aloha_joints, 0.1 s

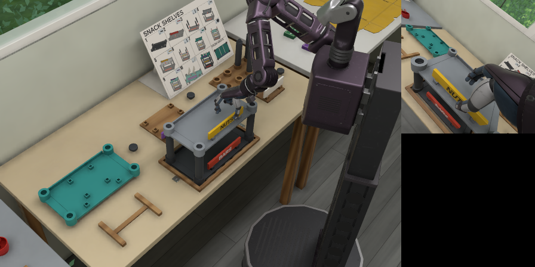R joints 125 0 -115 132 -112 74 -31, 363 84 233, 6 16 -98, 99 -15 4, 49, tips 13 10 105, 20 72 105, 5 71 105, -8 34 55, -18 33 50. Torso joints 685. Base. Camera 29 1295 1405, 23 -66 -71, -94 -34 1
[2.183, -0.006, -2.001, 2.302, -1.959, 1.292, -0.539, 0.61, 0.013, 0.010, 0.105, 0.020, 0.072, 0.105, 0.005, 0.071, 0.105, -0.008, 0.034, 0.055, -0.018, 0.033, 0.050, 0.685, 0.000, 0.000, 0.000]

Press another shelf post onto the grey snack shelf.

[2.200, -0.005, -2.008, 2.307, -1.960, 1.271, -0.541, 0.51, 0.013, 0.019, 0.104, 0.020, 0.070, 0.105, 0.005, 0.071, 0.105, -0.008, 0.034, 0.054, -0.018, 0.033, 0.049, 0.685, 0.000, 0.000, 0.000]
